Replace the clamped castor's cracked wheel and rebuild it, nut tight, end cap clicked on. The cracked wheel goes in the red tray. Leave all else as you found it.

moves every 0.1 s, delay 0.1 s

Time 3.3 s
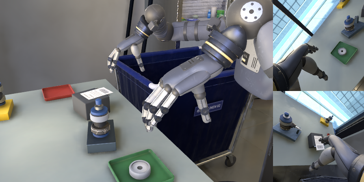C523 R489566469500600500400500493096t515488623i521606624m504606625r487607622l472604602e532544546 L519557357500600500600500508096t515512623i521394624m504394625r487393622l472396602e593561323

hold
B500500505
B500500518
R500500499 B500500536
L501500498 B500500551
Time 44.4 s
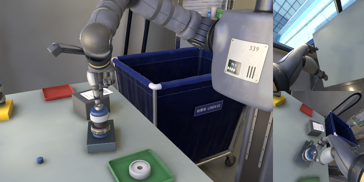C523 R469572416500600500496500600025t516528623i524569625m506568624r490540565l478539558e491500462 L554557306500600500585500552096t515512623i521394624m504394625r487393622l472396602e635561309

R500515501500506500500m500502501
R500513501
R500508501
R500503500
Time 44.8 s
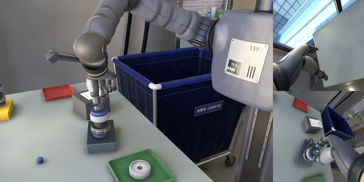C523 R469577416500600500504500600031t515524625i524570625m506570625r490540566l478539560e490502461 L554557306500600500585500552096t515512623i521394624m504394625r487393622l472396602e635561309

R500501500
hold
hold
Rt500506500i500497501m500495500
Rt500507500i500496501
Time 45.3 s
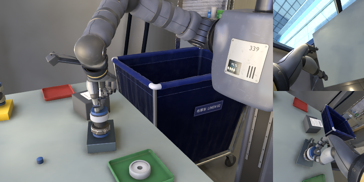C523 R469578416500600500504500600029t515525625i524569625m506569626r490540566l478539560e489503461 L554557306500600500585500552096t515512623i521394624m504394625r487393622l472396602e635561309

Rt500507500i500495500m500495500
R500500500500499500500t500501500i500493500m500494500
Ri500493499m500499499
R500500500500499500500t500504499i500498499m500498499
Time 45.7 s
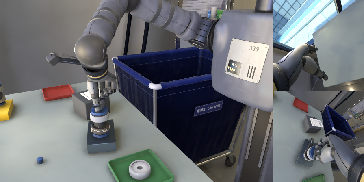C523 R469578416500600500503500600022t515528625i524564626m506565626r490540566l478539560e489503461 L554557306500600500585500552096t515512623i521394624m504394625r487393622l472396602e635561309

R500500499500498500500t501514496i499496498m500495497r500500499l501500499
R501500499500495500500t501521494i499493498m500491497r500500497l501500497
R501499500500484500500t501520494i499492498
R500499501500474500500t501518494i499491497r500500497l501500497
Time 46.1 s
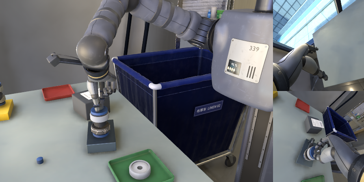C523 R469578416500600500497500600019t516530625i524564626m506565625r490540564l479539558e489503461 L554557306500600500585500552096t515512623i521394624m504394625r487393622l472396602e635561309

R500499501500474500500t500517494i498491497m499490496r500500497l501500497
R500499501500480500500t499520493i498490497
R500499500500489500500t498523492i498489496m500490496r500500497l500500498
R500499500t498525491i498488496m500489496l500500498
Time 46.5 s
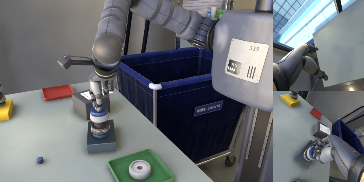C523 R469578416500600500464500593018t518530624i524563625m505563625r490540561l479539555e490500464 L554557306500600500585500552096t515512623i521394624m504394625r487393622l472396602e635561309

Rr500501497l500500498
Rt498525491m500489495l500501498
Rr500501498
hold
R500499501
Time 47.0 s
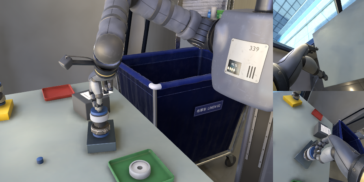C523 R469578416500600500463500593018t518530625i524563625m506564625r490541557l479540552e490500465 L554557306500600500585500552096t515512623i521394624m504394625r487393622l472396602e635561309

Rt497525491r499501499l500501499
hold
hold
R500499501500492500500t497523492i499489497m500490496r500502499l500501500e503494503
R500499501500482500500t497522492i499490497
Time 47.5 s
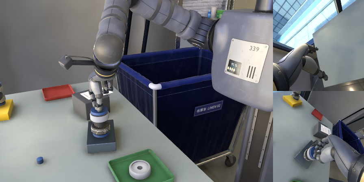C523 R469578416500600500462500593018t517530625i524563625m506564625r490542556l478541551e490499465 L554557306500600500585500552096t515512623i521394624m504394625r487393622l472396602e635561309

R500499501500467500500t497521493i499491497m500491496
R500499501500454500500t497520493i498492497
R500499502500448500500e495500541
R500499502500447500500t496519494m500492497
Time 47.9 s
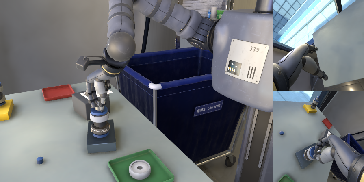C523 R469578416500600500427500568018t517530625i524563625m506564625r490543556l478542551e490497472 L554557306500600500585500552096t515512623i521394624m504394625r487393622l472396602e635561309

R501499502500446500500t492519494
R501500501500446500500i499493498e495518558
R500500502500446500500t490519493
R500500502499446499500
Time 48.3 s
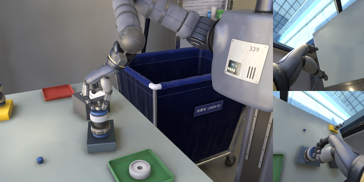C523 R469578416500600501400500498018t519530625i524562625m505564625r490543556l478542551e488501492 L554557306500600500585500552096t515512623i521394624m504394625r487393622l472396602e635561309

R499500503499449500500
R498500503499453500500e508514537
R498500502500458500500
R497500502500462500500t496518494i499494498
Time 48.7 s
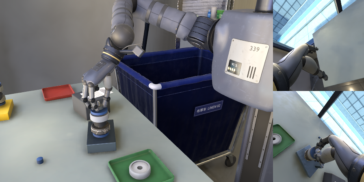C523 R470578416500600500428500431018t515530624i524562625m506565625r490543556l478542551e489509512 L554557306500600500585500552096t515512623i521394624m504394625r487393622l472396602e635561309

R496500501499464500500e500519513
R496500501499463499500e496529510
R496499501499463499500e492537502
R496500500500462500500e490538495
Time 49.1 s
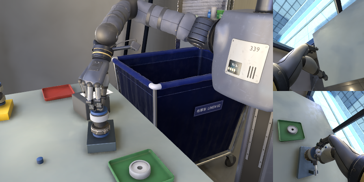C523 R470578417500600500481500402018t514530625i524561625m506565625r490543556l478542551e489520517 L554557306500600500585500552096t515512623i521394624m504394625r487393622l472396602e635561309

R496500500500457500500e488536485
R496499499500451499500
R496500498499447499500
R496500498499446499500t498518494i498495499m500490496
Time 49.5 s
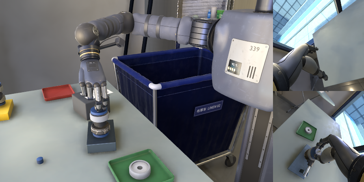C523 R470578417500600501545501411018t514530625i524561625m506565625r490543556l478542551e483531508 L554557306500600500585500552096t515512623i521394624m504394625r487393622l472396602e635561309

R497499497500446499500e488503450
R498499496500448499500
R499499496500464499500e495496463
R499499496500484500500e498494481
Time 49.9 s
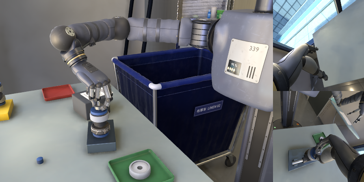C523 R469578418500600500591500459019t514530625i524562625m506565625r490543556l478542551e480532493 L554557306500600500585500552096t515512623i521394624m504394625r487393622l472396602e635561309

hold
hold
Rt499516495m500492497
R500499496500502500500t499507498i500498499m500496499
